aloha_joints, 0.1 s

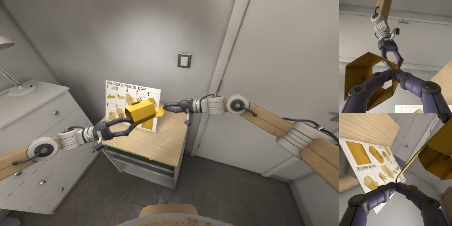R joints 60 28 -62 87 -35 0 33, 522 2 283, 37 85 -37, -29 48 83, 0, tips 0 -5 145, 0 6 146. L joints 37 58 -61 101 -8 36 62, 415 141 289, 27 -96 1, -13 -5 -99, 0, tips 0 3 145, 0 -8 146. Torso joints 587. Camera 100 -2 660, 72 -2 -70, -3 -100 0
[0.645, 1.015, -1.064, 1.771, -0.141, 0.631, 1.089, 0.00, 0.000, 0.003, 0.145, 0.000, -0.008, 0.146, 1.048, 0.491, -1.085, 1.522, -0.617, -0.001, 0.581, 0.00, 0.000, -0.005, 0.145, 0.000, 0.006, 0.146, 0.587]

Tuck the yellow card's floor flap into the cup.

[0.646, 1.015, -1.064, 1.772, -0.141, 0.630, 1.089, 0.00, 0.000, -0.017, 0.134, 0.000, 0.026, 0.122, 1.188, 0.470, -1.183, 1.631, -0.708, -0.241, 0.464, 0.00, 0.000, 0.017, 0.132, 0.000, -0.027, 0.124, 0.587]
